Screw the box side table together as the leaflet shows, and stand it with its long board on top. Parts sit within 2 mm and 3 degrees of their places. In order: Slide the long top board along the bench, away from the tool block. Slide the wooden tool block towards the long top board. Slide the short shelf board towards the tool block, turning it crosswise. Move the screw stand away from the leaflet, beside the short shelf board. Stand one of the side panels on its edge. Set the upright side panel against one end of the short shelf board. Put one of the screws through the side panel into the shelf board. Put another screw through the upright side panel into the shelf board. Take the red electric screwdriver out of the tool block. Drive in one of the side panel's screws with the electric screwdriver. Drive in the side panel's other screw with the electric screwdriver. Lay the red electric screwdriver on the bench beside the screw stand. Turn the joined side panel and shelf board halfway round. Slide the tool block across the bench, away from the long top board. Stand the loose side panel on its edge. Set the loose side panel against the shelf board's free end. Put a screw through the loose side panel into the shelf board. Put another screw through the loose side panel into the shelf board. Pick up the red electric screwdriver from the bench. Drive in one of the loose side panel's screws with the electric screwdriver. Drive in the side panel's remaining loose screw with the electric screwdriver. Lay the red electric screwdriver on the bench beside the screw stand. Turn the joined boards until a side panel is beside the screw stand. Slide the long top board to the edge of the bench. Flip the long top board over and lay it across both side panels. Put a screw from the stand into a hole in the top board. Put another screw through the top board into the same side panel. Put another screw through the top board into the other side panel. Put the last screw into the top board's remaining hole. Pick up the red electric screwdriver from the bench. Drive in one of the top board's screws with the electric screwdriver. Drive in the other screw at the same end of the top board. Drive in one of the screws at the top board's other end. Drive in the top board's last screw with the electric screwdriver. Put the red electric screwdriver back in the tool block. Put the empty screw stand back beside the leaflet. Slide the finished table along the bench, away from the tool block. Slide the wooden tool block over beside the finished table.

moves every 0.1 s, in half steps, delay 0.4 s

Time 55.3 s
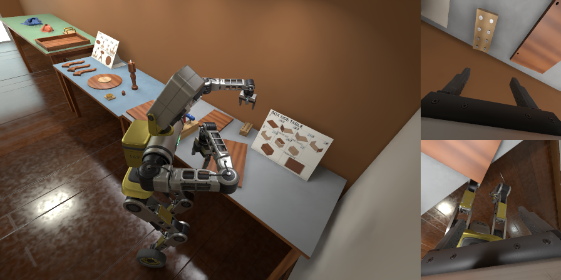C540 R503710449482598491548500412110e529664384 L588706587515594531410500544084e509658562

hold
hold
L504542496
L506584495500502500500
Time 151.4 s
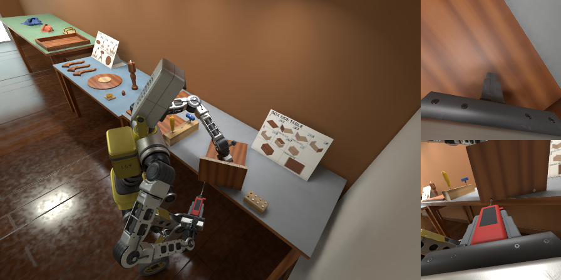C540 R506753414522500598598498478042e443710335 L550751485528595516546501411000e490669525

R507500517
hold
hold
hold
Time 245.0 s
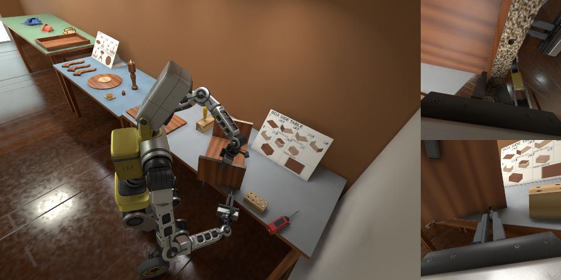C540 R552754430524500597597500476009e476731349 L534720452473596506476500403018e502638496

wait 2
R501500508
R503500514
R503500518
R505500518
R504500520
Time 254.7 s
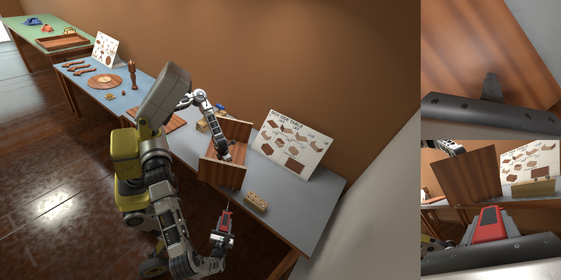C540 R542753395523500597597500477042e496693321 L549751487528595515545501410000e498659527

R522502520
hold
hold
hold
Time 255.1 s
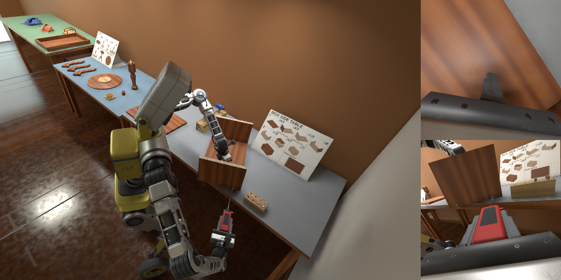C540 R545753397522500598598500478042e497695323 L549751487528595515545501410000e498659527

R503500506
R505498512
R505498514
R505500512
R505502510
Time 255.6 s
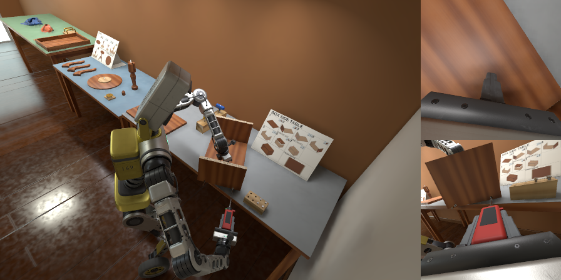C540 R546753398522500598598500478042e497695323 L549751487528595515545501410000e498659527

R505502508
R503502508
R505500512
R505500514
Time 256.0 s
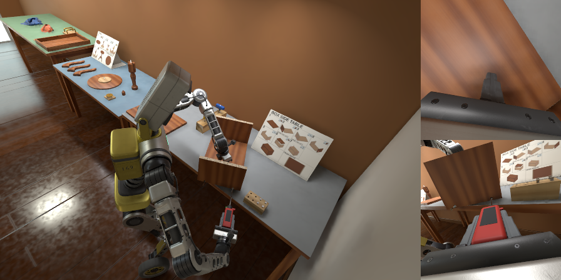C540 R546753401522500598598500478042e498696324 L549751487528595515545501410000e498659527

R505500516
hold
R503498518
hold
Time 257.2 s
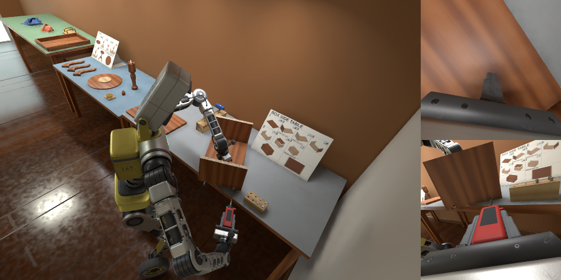C540 R547753401522500597597499478042e498696324 L549751487528595515545501411000e498659527

R507494519
R509496519
R511500513
R508504503
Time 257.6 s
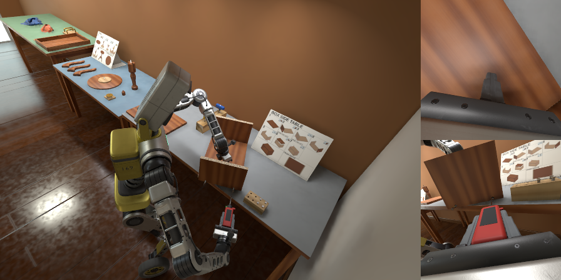C540 R546753401521500598598499479042e498696324 L549751487528595515545501411000e498659527

R506506504 L493540491
R501506510
R501504512 L491540491
R501500512
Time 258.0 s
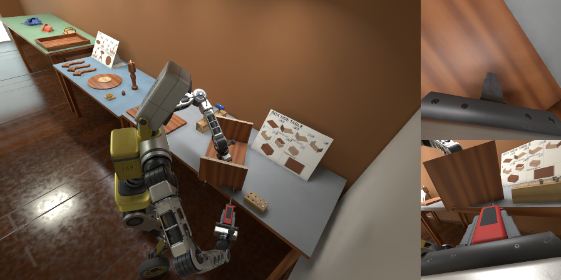C540 R547752404522500598598500478042e499696324 L549751487528595515545501411000e498659527

R505498510
R507496511
R505498510
R505500510
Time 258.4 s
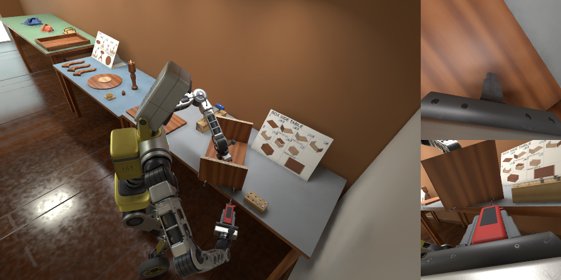C540 R547753406522500598598500478042e499697325 L549751487528595515545501411000e498659527

R505500510
R505500510
R505500512
R505500512
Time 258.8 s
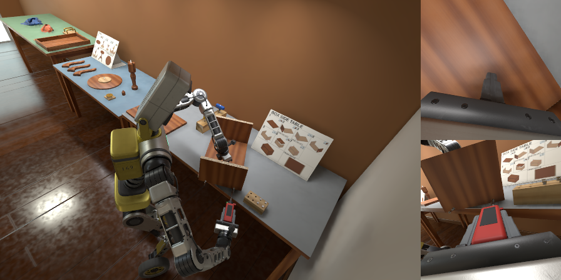C540 R548752408522500598598500478042e499698325 L549751487528595515545501411000e498659527

R505500514
R505500516
R505500518
hold
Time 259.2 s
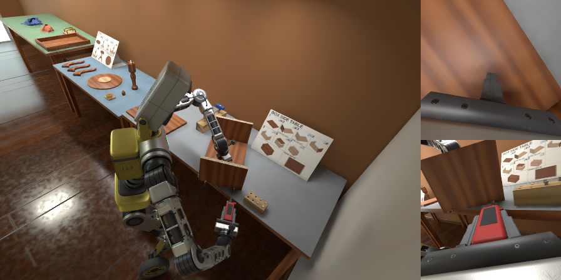C540 R548752409522500598598500478042e500698326 L549751487528595515545501411000e498659527

hold
R504498520
hold
hold
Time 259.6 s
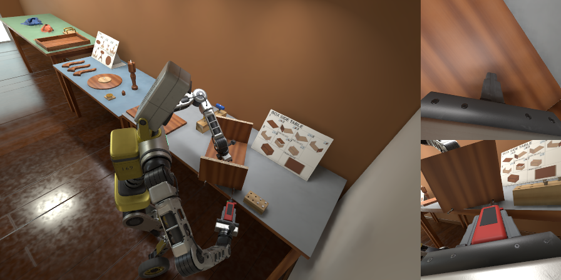C540 R548752409522500598598499478042e500698326 L549751487528595515545501411000e498659527

hold
R504498520
hold
hold
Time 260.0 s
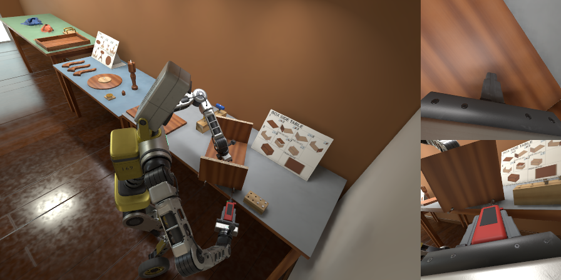C540 R548753409522501598598500478042e500698326 L549751487528595515545501411000e498659527

hold
R501498508
R500498494e506492498
R496498476e502486494
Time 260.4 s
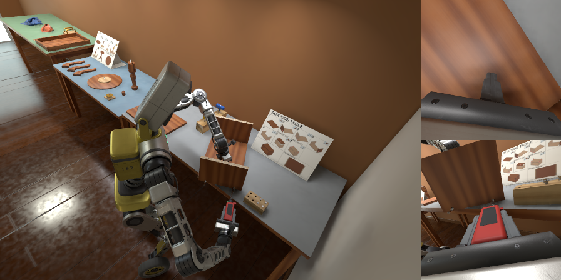C540 R548753409522500598598499478042e500698326 L549751487528595515545501411000e498659527

R494502455
R489504443
R491502443 L493540491
R495500463
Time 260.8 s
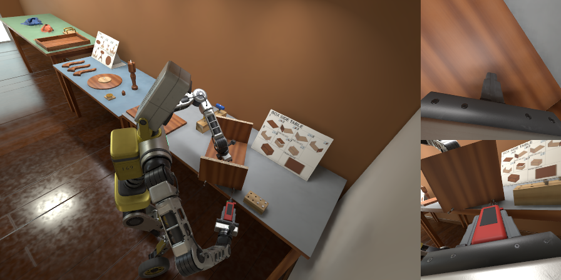C540 R548752408522500598598500478042e500696325 L549751487528595515545501411000e498659527

R501502488 L491540491
hold
hold
L493520493
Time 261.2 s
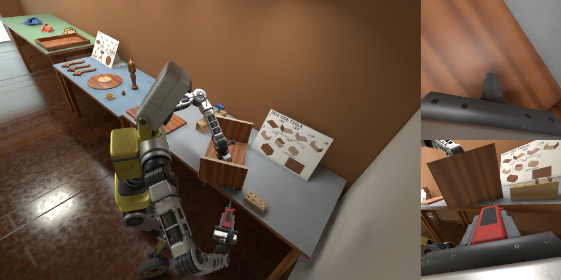C540 R545752396522500598598499478042e498693322 L549751487528595515545501411000e498659527

L493494493496502506510
L489458489495512508509
L489418487495522510518
L489400485495528514500
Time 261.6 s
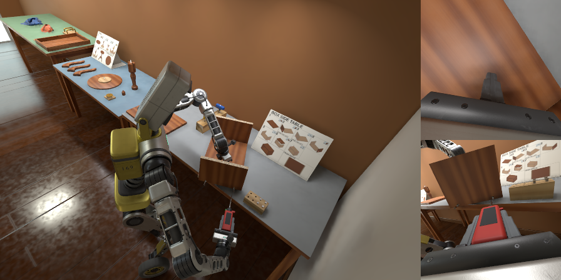C540 R545752396522500598598500478042e498693322 L549751487528595515545501410000e498659527

L490400481495530516516
L488400477495530518500
L486402471494530520512e491458493
L487404467494528522500
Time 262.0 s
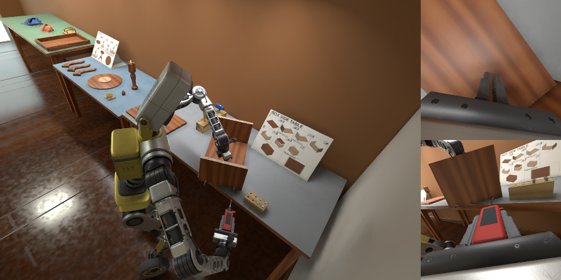C540 R545752396522500598598500478042e498693322 L547742485524596511537501407013e496654530

L487406461496528522516
L484414451498530526500
L481426438498532530503
L480456424499530532500
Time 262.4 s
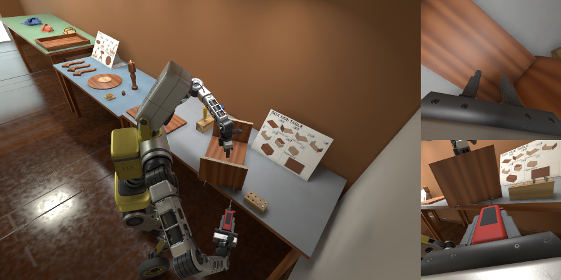C540 R546752396522500598598500478042e498693322 L544718479511599502513500401041e492642530

L477490416503528532500
L477528416508522527500
L480550428506514521500
L487540459505508510500
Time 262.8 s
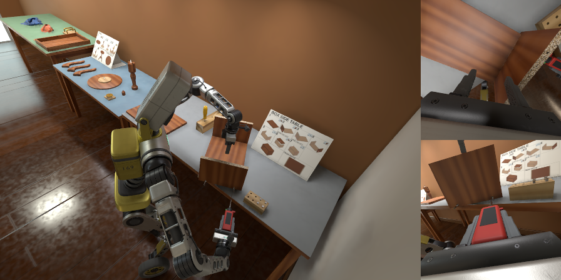C540 R545752396522500598598500478042e498693322 L540700468491600499491498400060e497639518

L497516486
hold
hold
L500502502
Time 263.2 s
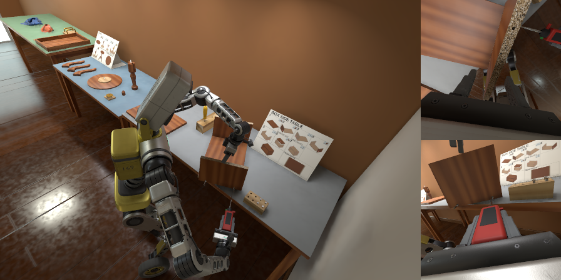C540 R546753396522500598598500478042e498693322 L535706451473596506477500403060e504645502

hold
L500512502500500500493
L500532502
L498546502498500502492
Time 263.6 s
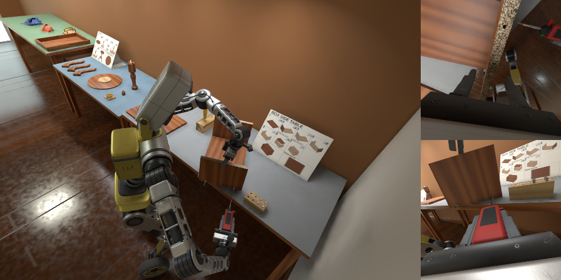C540 R546753396522500598598500478042e498693322 L536707451473596507476500403060e504645502

L498552502
L498544502500500500493
L500532500
L500518500
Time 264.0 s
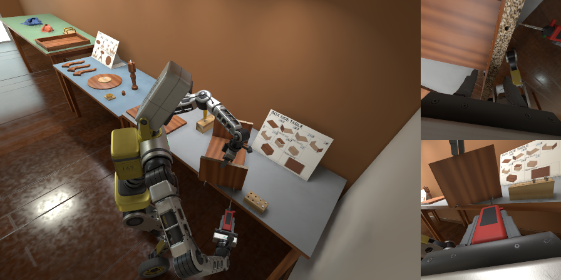C540 R546753396522500598598500478042e498693322 L535712451473596506476500403045e505648503

L500508500
hold
hold
L500500500500500500485
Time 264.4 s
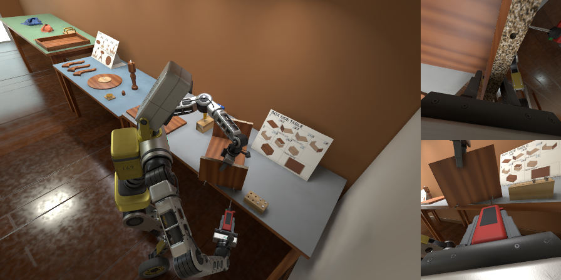C540 R545753396522500598598500478042e498693322 L535720451473596507476500403038e506652503

hold
hold
hold
L500500500500500500477
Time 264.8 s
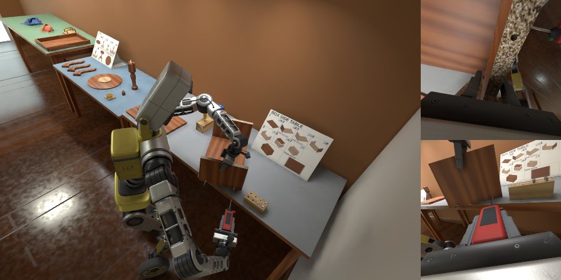C540 R546753396522500598598500478042e498693322 L535720451473596506476500403023e506652503

hold
hold
hold
hold
hold
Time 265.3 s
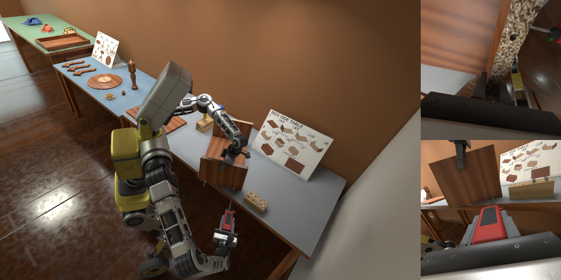C540 R545753396522500598598500478042e498693322 L535720451473596507476500403018e506652503

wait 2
L498498498
L498494496
L494494498
L490494499
L490494503
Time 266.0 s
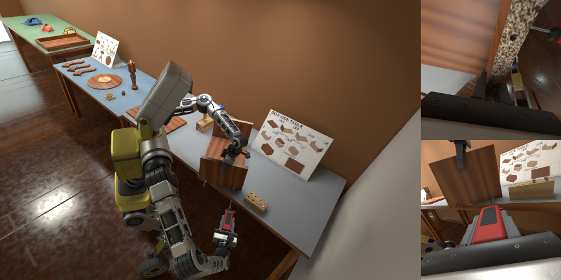C540 R545753396522500598598500478042e498693322 L535720451473596507476500403018e506652503

L490496503
L494496503
L500498506
hold
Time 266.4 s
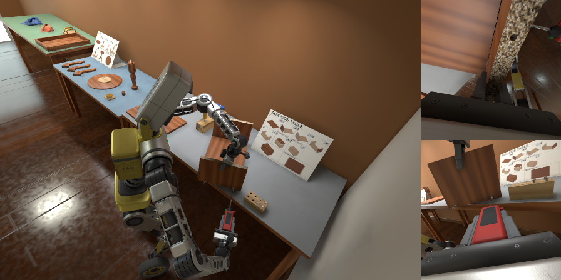C540 R546753396522500598598500478042e498693322 L534720451473596507476500403018e506652503

L500498504
L500500502
L500502502
hold
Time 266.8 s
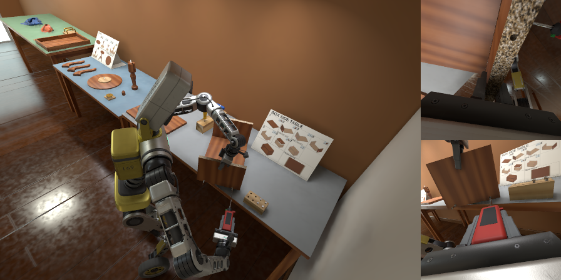C540 R546753396522500598598500478042e498693322 L533720452473596506476500403018e505651505

hold
R491500493502502500500 L500502500500500500527
R485502487502504500500 L500500500
R489502489 L498486500
L500464502
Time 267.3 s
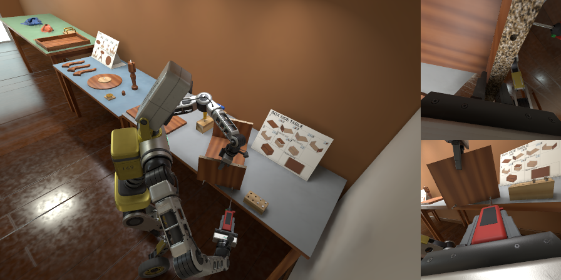C540 R545753396522500598598500478042e498693322 L533720452473596506476499403018e505651505

L502442504
L503428510500496498488
L511428539503486488500e475448532
R500498500 L518442570504476480482
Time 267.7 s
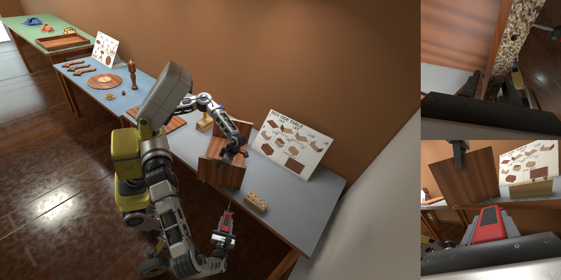C540 R543753394523499597597500477042e497693322 L533718452473596506476499403045e505650505

L525476588502468470500
L531514593503462466489
L531552585503462464500
L528578571503464466495
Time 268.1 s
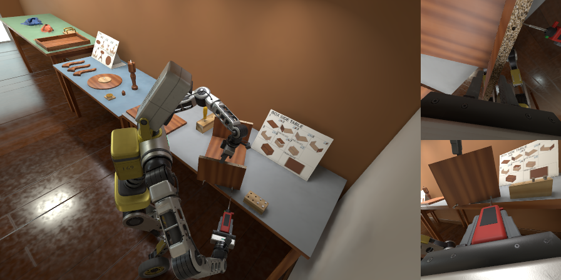C540 R543753394523499597597500477042e497693322 L535704458478597505483502402020e500640512

L526592554502468470500
L524598544504470472500
R500498500500500500500 L523602534504470474500
L520602526502470476500
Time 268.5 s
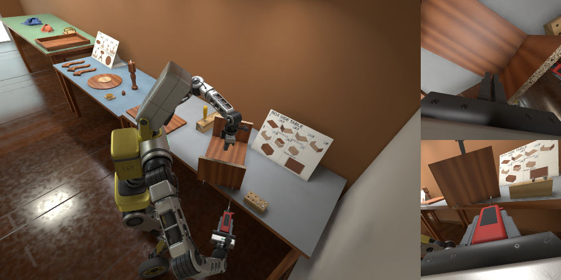C540 R543753394523499597597500477042e497693321 L540707475498600504507504400005e494639525

L517596517501474482500e521540488
L513586509503480488500e524538480
L508570503503488492500e520536482
L502558500
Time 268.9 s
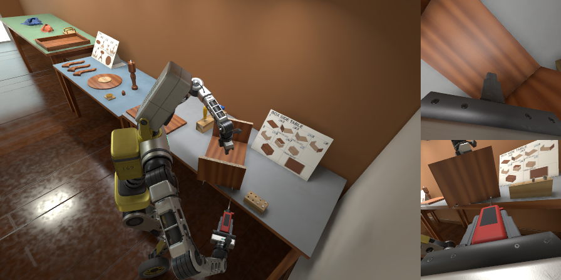C540 R543753394523500597597500477042e497692321 L546730485520598509534502406000e494648530

L500540500
L498526500e502528504
L498520498e500526506
L494528498e500532506
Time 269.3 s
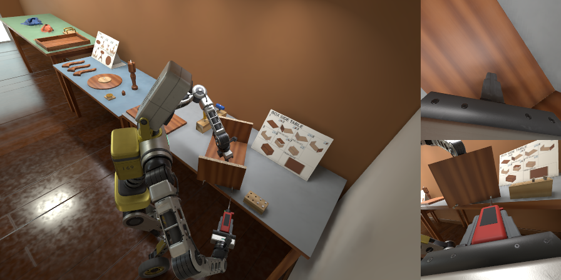C540 R543753394523499597597500477042e497692322 L548748487526596513545500411000e498656527

L492536495e502526500
L491542493e504528496
L491544493e504528496
Le504522494
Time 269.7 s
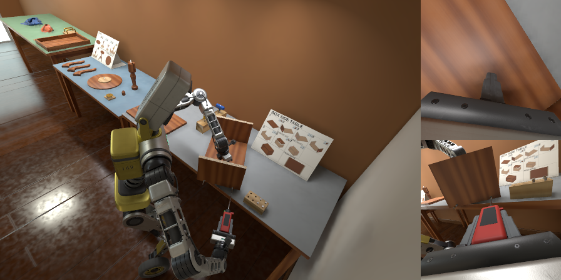C540 R543753394523499597597500477042e497692322 L549751487527595514545500411000e498659528

hold
hold
hold
hold
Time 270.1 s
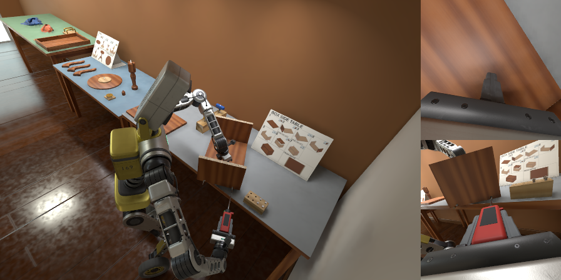C540 R543753394523499597597500477042e497692322 L549751487529595515545500411000e498660528

R507502517
R508504531 L491544493496502506500
R506502525
hold
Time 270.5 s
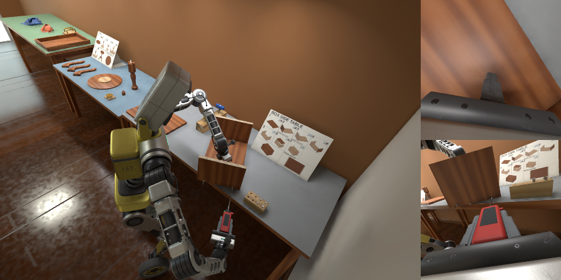C540 R543753394523499597597500477042e497692322 L549751487529595515545500411000e498660528

R504500502
hold
hold
R507502507
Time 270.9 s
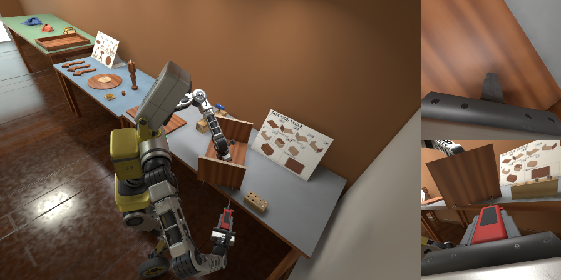C540 R544753398523499597597500477042e498694323 L549751487529595515545500411000e498660528

R511502513
R511500517
R509500515
R505500510
R505502508
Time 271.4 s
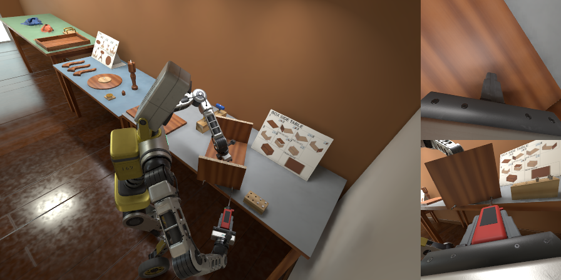C540 R545753400523499597597500477042e498695323 L549751487529595515545500411000e498660528

R505500510
R505500512
R505500514
R505502512
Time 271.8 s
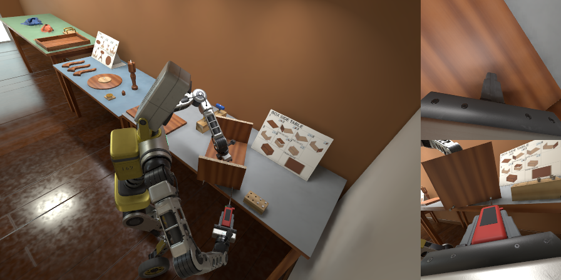C540 R545753402523499597597500477042e499695324 L549751487529595515545500411000e498660528

R505502512
R507500515
hold
R509500515
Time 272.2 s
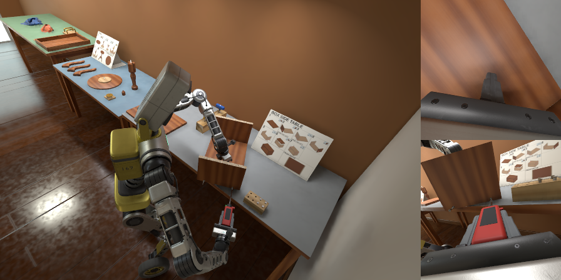C540 R545753402523499597597500477042e499696324 L549751487529595515545500411000e498660528

R509502515
R507504515
hold
R505502516
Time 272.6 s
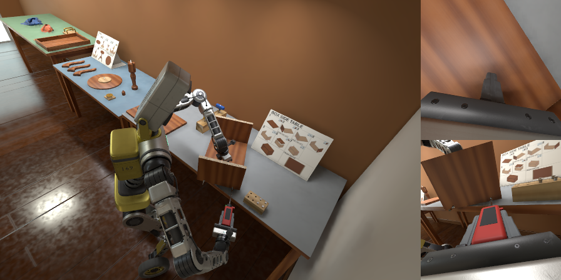C540 R546753403523499597597499477042e499696324 L549751487529595515545500411000e498660528

hold
R505500514
R507498515
R509498515
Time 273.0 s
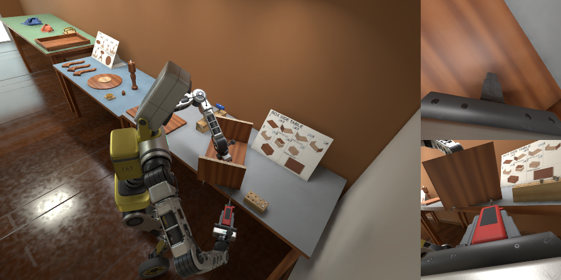C540 R545753403522498597597499478042e499696324 L549751487529595515545500411000e498660528

R511500515
R511502515
R511504515
R509506515
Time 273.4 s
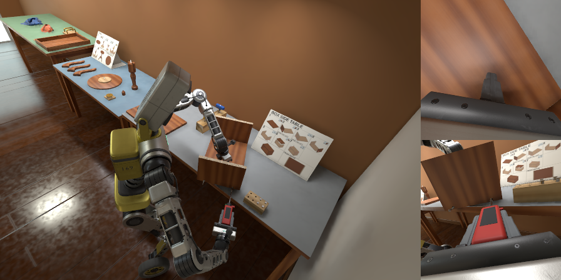C540 R546753404523499597597498477042e499696324 L549751487529595515545500411000e498660528

R507506517
R505504516
R505500516
R507498517
